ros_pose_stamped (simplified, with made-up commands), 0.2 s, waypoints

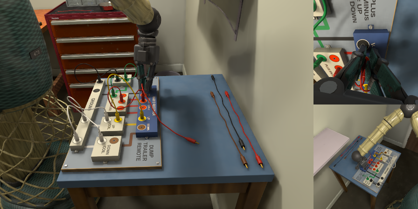R 622 12 60, -2 -32 -95, 100 -8 1, 10. Camera 850 -690 493, -21 79 -58, 97 23 -3
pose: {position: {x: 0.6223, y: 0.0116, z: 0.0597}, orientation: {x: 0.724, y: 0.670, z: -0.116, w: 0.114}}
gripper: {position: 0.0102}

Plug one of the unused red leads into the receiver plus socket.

pose: {position: {x: 0.6233, y: 0.0111, z: 0.0513}, orientation: {x: 0.724, y: 0.672, z: -0.112, w: 0.106}}
gripper: {position: 0.0001}
